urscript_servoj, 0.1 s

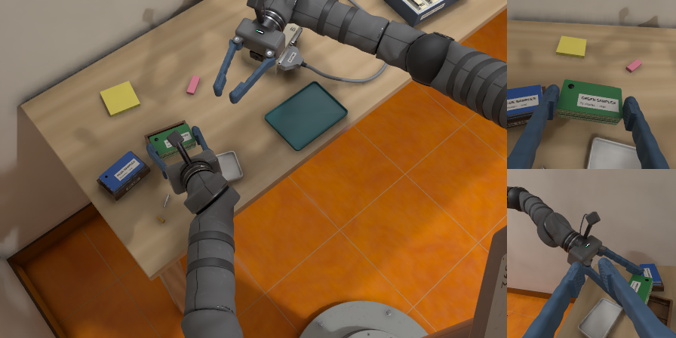R joints 49 38 -35 48 -82 109 -126, 631 -259 971, 8 99 -12, 100 -8 -4, 20. L joints 70 5 -98 65 34 -32 -112, 713 -164 849, 65 -53 -54, -64 -77 -1, 89. Camera 374 251 1773, 15 -42 -90, -91 -41 3
servoj([0.8618, 0.6666, -0.6089, 0.8314, -1.4385, 1.9101, -2.2053]) # right
rq_move(213) # right
servoj([1.2261, 0.0787, -1.7139, 1.1312, 0.5969, -0.5509, -1.9601]) # left
rq_move(72) # left

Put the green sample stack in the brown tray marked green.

servoj([1.2904, -0.0562, -1.8286, 0.9314, 0.8209, -0.5207, -2.0906]) # left
rq_move(90) # left
